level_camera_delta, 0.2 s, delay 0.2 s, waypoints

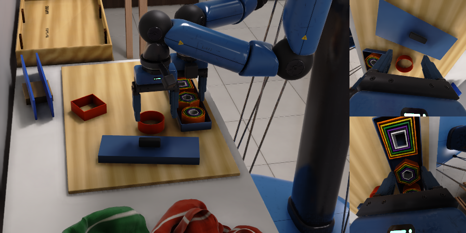R 47 777 1341, 0 100 0, 98 0 19, 67. L -35 728 1173, 0 100 0, -98 0 -19, 78. Base. Camera 1550, 1 53 85, 100 -2 0

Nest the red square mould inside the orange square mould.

R500489500500500500500 L500500504500499501500 B500501500
